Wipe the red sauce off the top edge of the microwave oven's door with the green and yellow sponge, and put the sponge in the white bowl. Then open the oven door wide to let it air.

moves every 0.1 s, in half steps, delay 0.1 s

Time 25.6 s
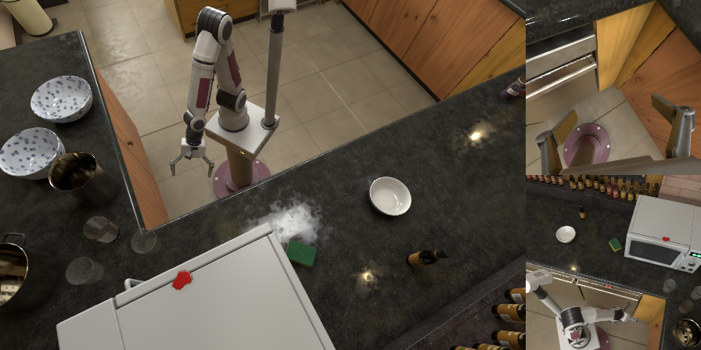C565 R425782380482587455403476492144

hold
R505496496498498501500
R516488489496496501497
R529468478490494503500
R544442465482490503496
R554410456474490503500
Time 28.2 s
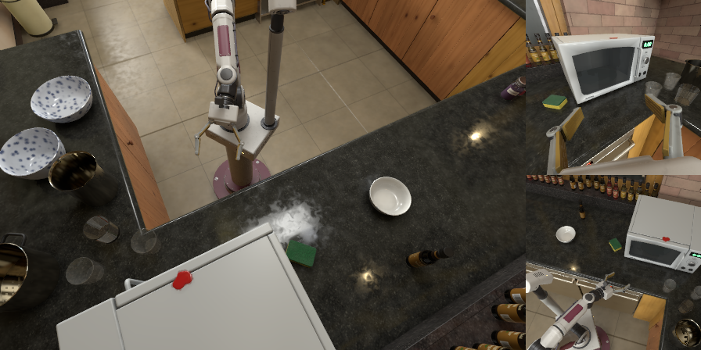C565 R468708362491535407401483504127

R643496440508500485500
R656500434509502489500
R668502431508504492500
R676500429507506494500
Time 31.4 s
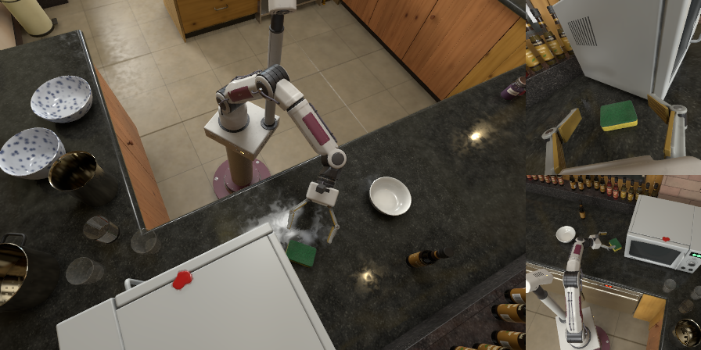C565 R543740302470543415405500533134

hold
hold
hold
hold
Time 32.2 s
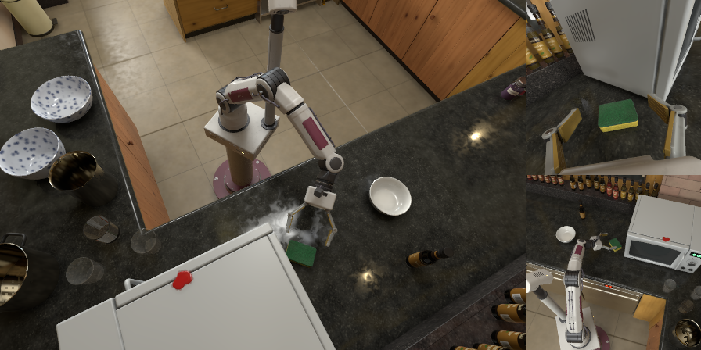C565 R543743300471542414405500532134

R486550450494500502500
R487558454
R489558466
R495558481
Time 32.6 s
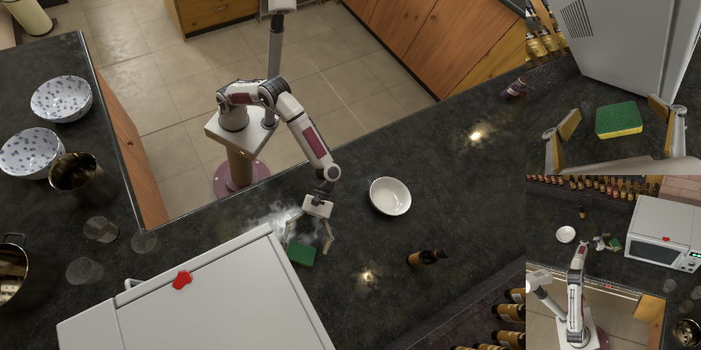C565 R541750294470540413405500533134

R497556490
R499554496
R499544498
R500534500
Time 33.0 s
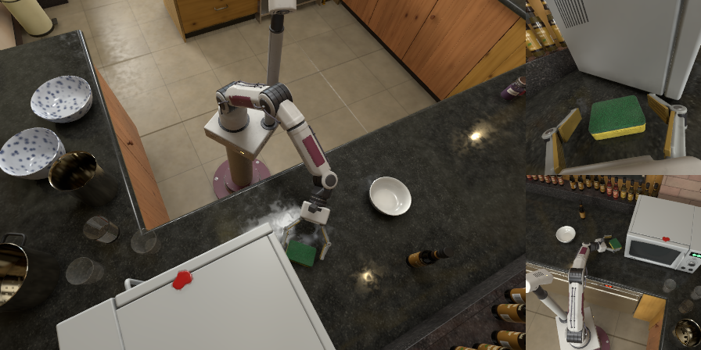C565 R540758292470539413405500533134

hold
hold
R500504500
R500502500500500500460
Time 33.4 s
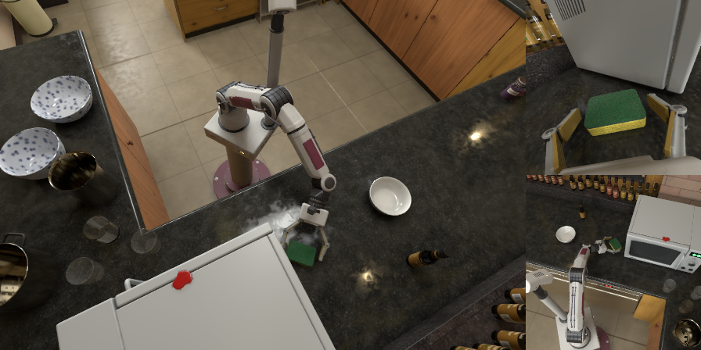C565 R540762292470539413405500532134

R500502500500500500460
R500502500500500500460
hold
R500500500500500500460
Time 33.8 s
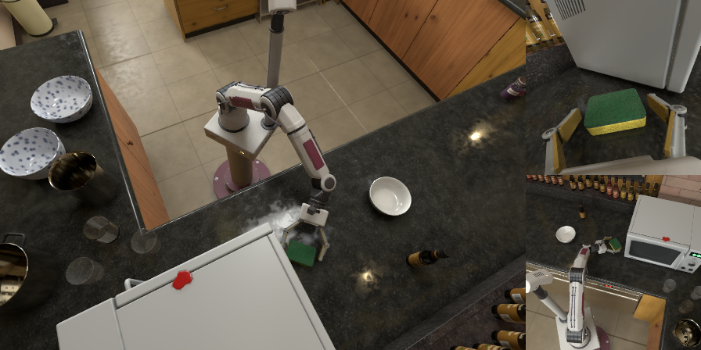C565 R540762292470539413405500532119

R500500500500500500475
hold
hold
hold
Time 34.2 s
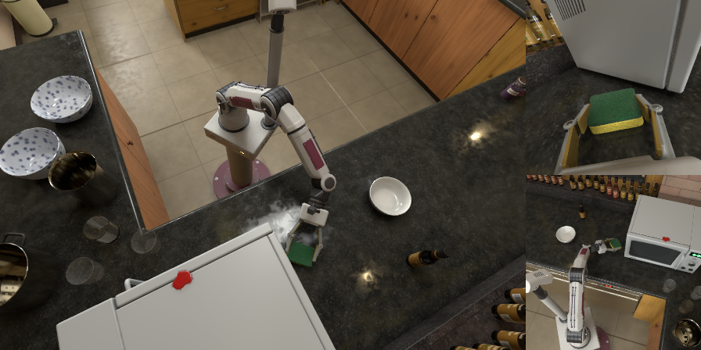C565 R540761292470539413405500532083

hold
hold
hold
R498496501
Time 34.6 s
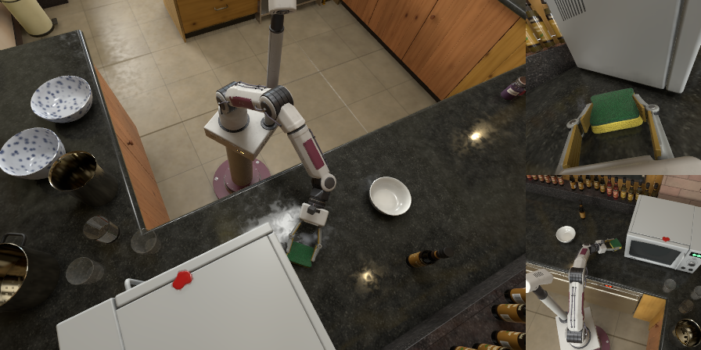C565 R540762292470539413405500532083

R498486501
R495466505
R492444510500502500500
R484418525498504501500
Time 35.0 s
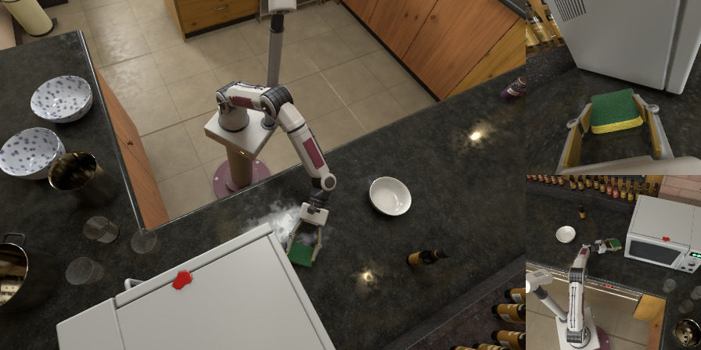C565 R540759292470539413405500532082

R476402540498508501500
R469402554498510501500
R464410559498510501500
R469430552500510500500
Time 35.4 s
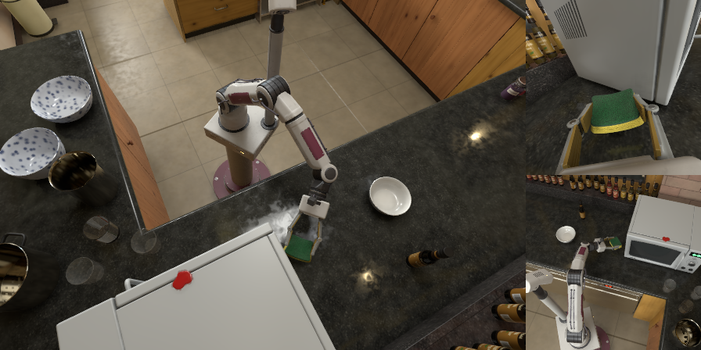C565 R537746298467538414407500536082

R474448540
R484470523
hold
hold
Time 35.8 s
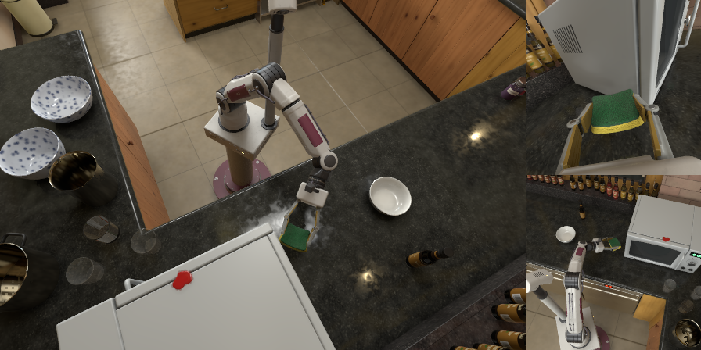C565 R533738304464538415408500539082

hold
hold
R494492510501504502500
R487482522499506502500
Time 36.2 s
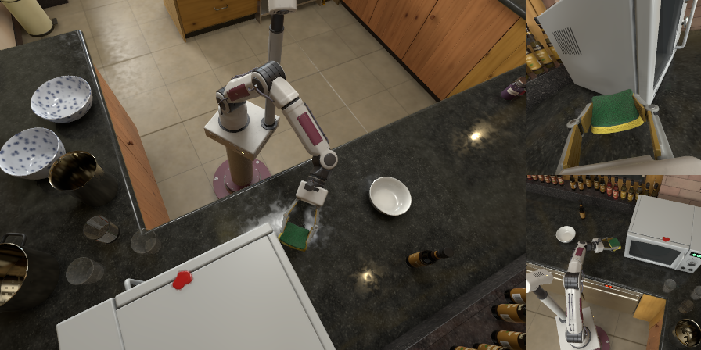C565 R533738304464538415408500539082

R471460545498510501500
R453440565498512501500
R434416578500514500500
R417398585500516500500
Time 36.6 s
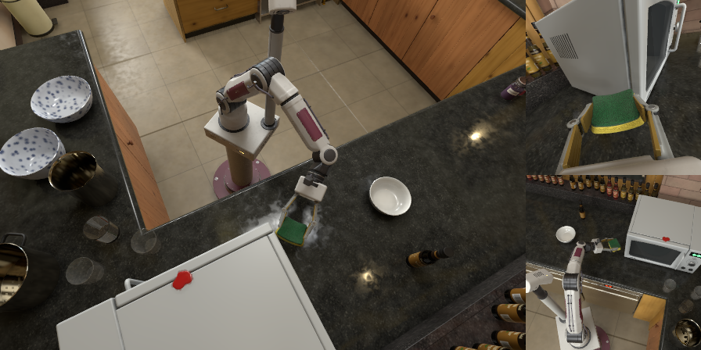C565 R528732310460537416410500543082

R403384576500514500500
R391376565499512502500
R384370544
R381368526497502503500
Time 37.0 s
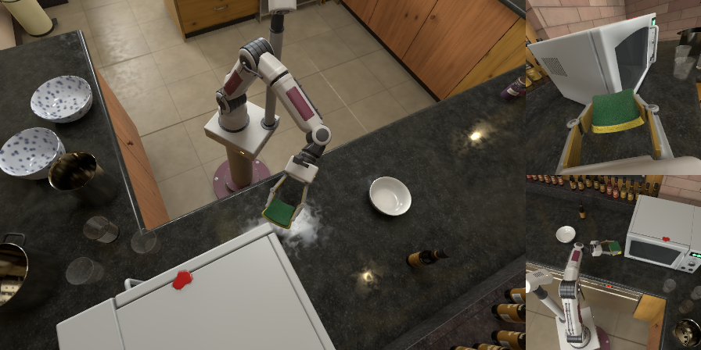C565 R515715322455537419413500549082

R377368505496498501500
R375372489496492501500
R373374468495490504500
R375378453495486504500
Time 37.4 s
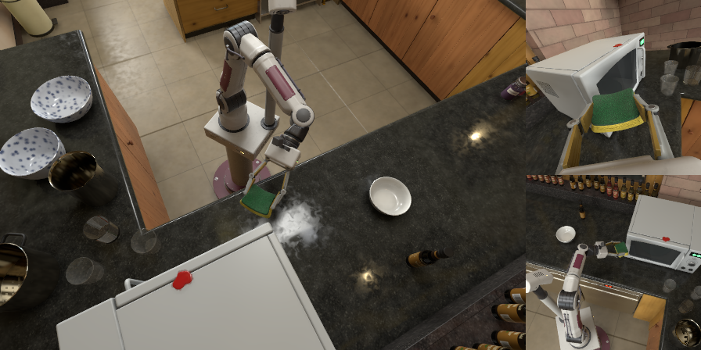C565 R497696323456536418412500547082

R376386434493484504500
R380396417493482504500
R385412397492482502500
R391428381492482502500
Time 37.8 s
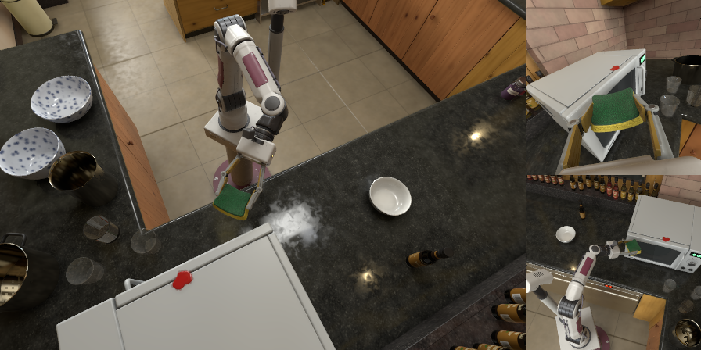C565 R478680313462533414408500540082

R403450367490482503500
R414468360491484505500
R433486367493486504500
R447496384494490502500
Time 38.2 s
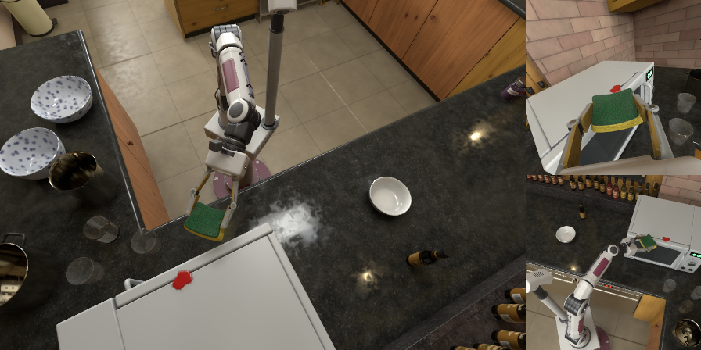C565 R464672295469530410405500532082

R466502414
R480504441
R491504467
hold
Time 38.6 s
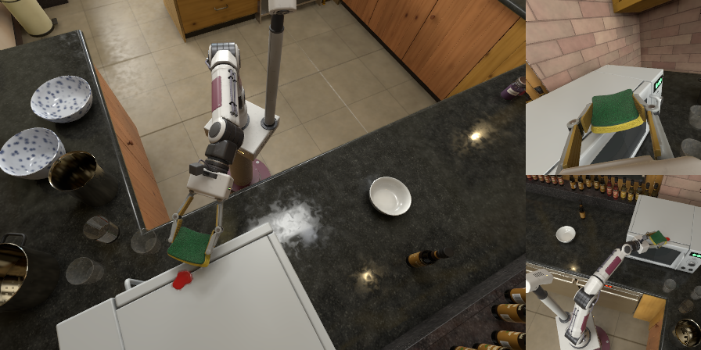C565 R458672282472529408404500529082

R500500494498500501500
hold
hold
hold
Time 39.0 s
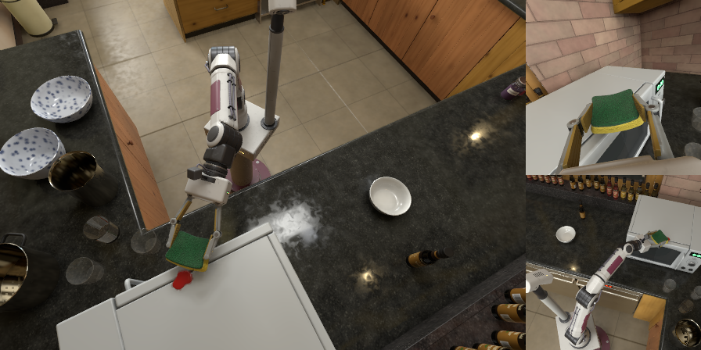C565 R458672280472528408404500529082

R497504488
R493506473
R484510450
R479512431
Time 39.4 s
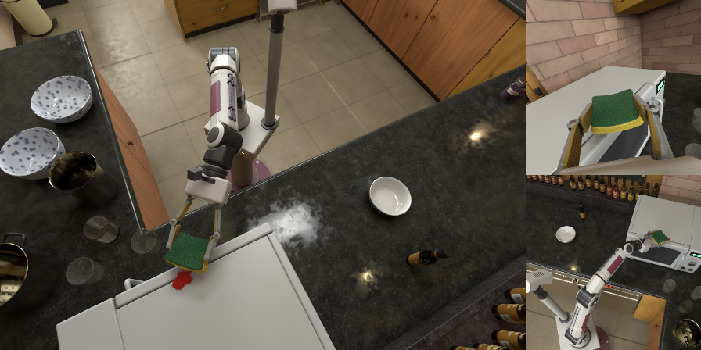C565 R458672278472528408404500529082

R475518424
R476526428
R480532443
R487536460
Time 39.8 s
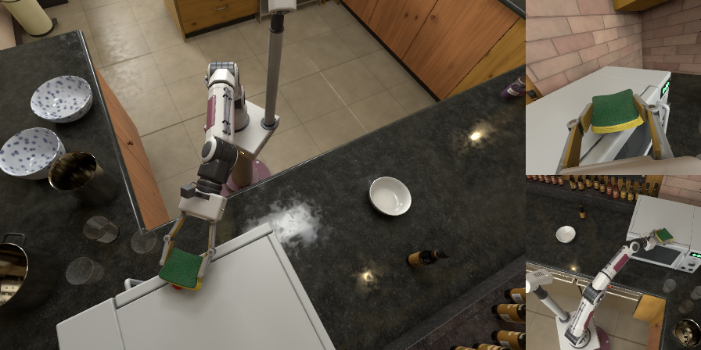C565 R454675268472528408404500529082

R491534475
R494532485
R495526491
R495522491
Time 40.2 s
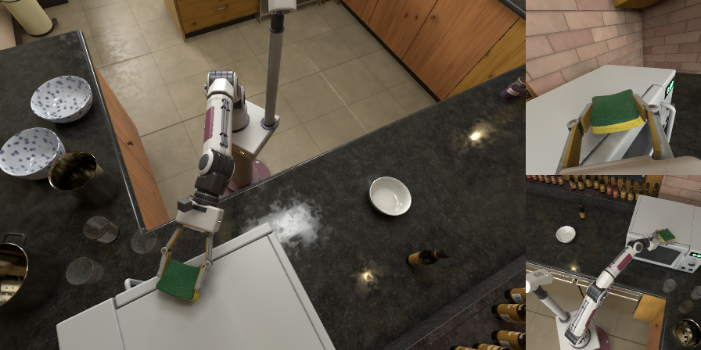C565 R453680264472528408404500529082

R495514489
R494510485
R493506481
R492500479500500500500
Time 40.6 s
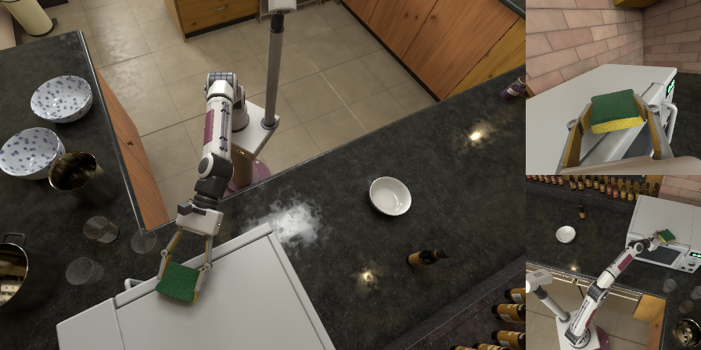C565 R452681262473527408404500529083

R492486479498500501500
R492472477
R489464468496500501500
R485464461494500502500
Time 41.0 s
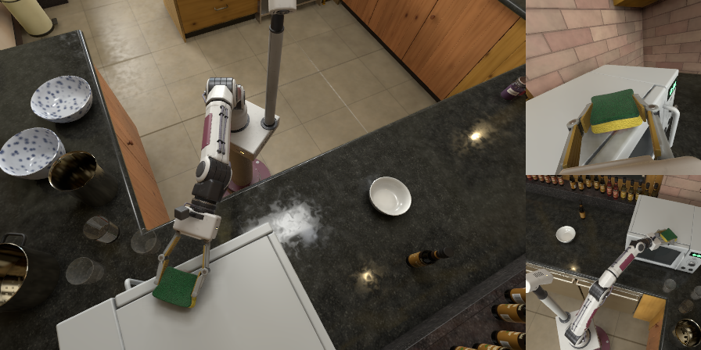C565 R451679259472527408404500529082

R483482453
R481498451
R485516461500500500500
R488528472502500499500
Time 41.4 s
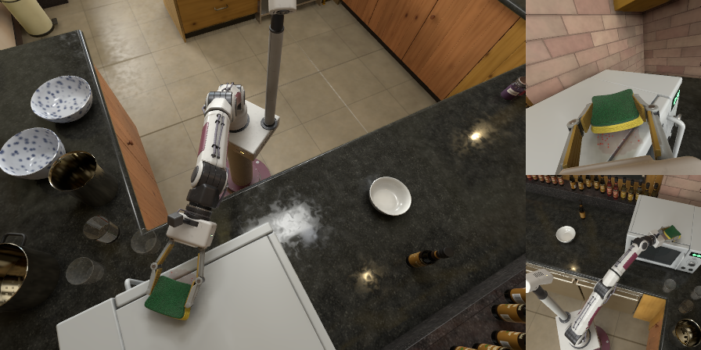C565 R449677253472525407404500529082

R494530487504500499500
R499528496
R501522504
R503516510
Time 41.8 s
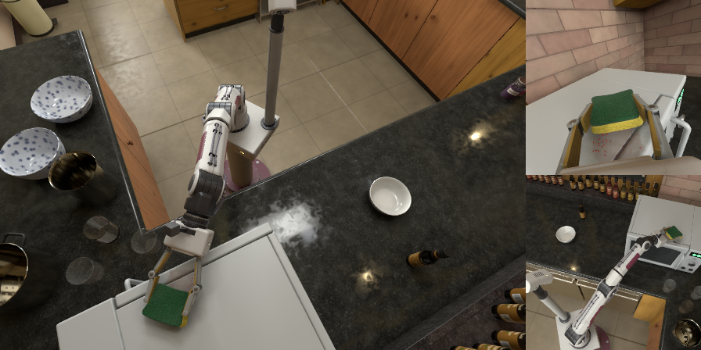C565 R448681251472527408404500529082

R505510517
R507508525
R511506539
R514504552
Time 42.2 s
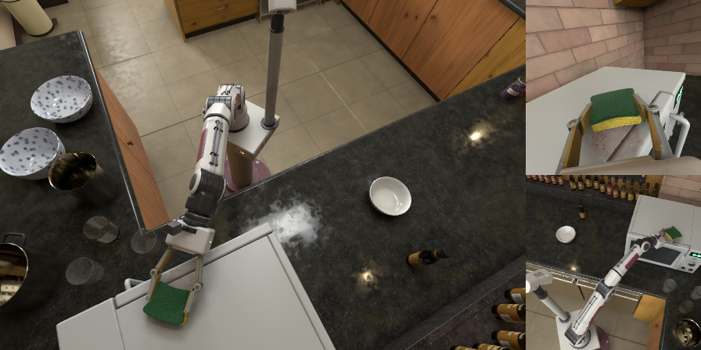C565 R448682253472526408404500529082

R523504560
R531504560
R544506554
R557506549
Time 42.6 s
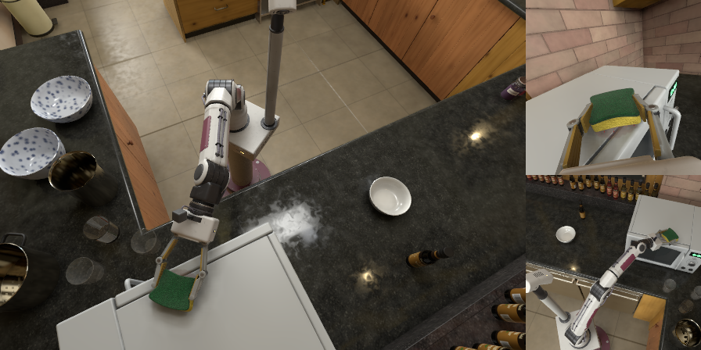C565 R451682261472526408404500529082

R565506542
R567506540
R558506532
R546506525
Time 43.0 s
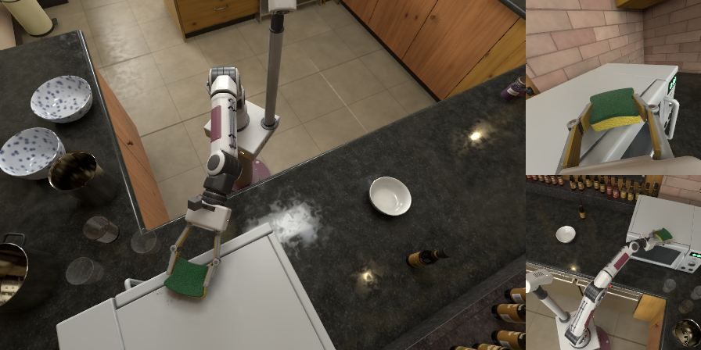C565 R460682267472526408404500529082

R531506516
hold
hold
R504504501
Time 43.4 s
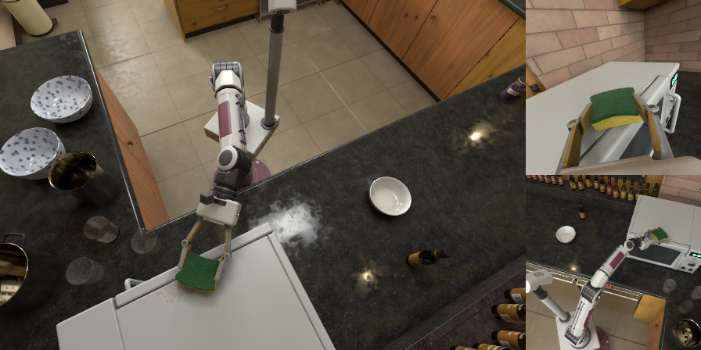C565 R464682270472526408404500529082

hold
hold
R495504495
R483504492
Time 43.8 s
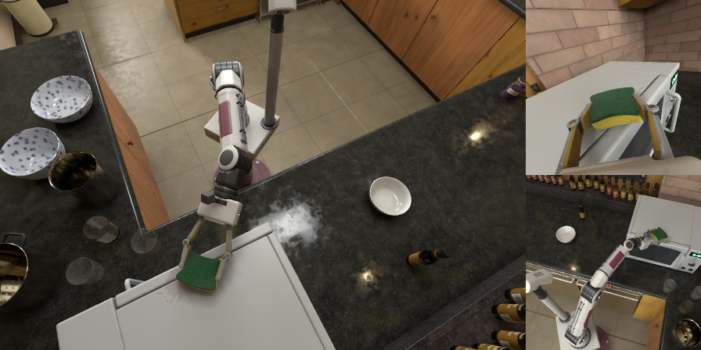C565 R464682270472527408404500529082

R467504484
R450504476
R438504469
R434504462
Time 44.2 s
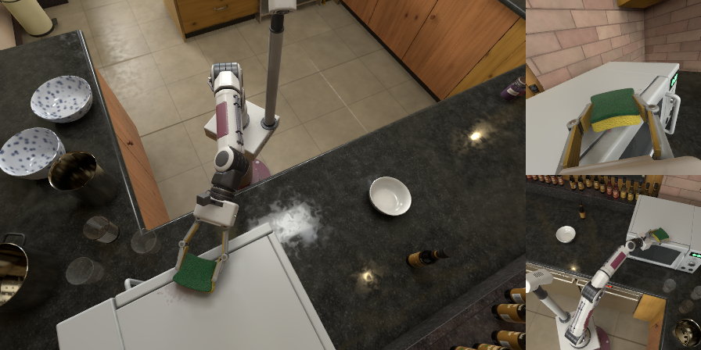C565 R460682268473527408404500528083

R441504452
R451504441
R461504432
R466504428
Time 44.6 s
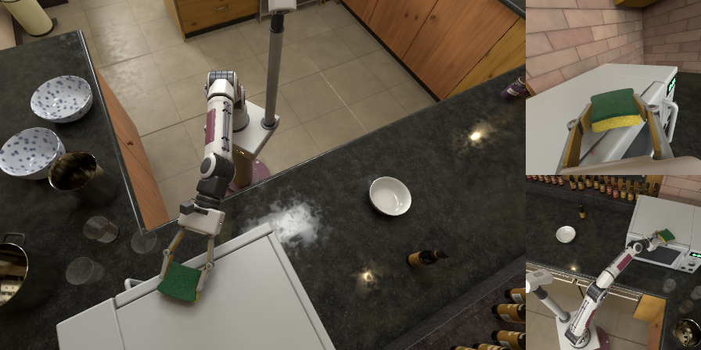C565 R452682261473527408404500529083

R475506440
R483504461
R493504496
R499504527
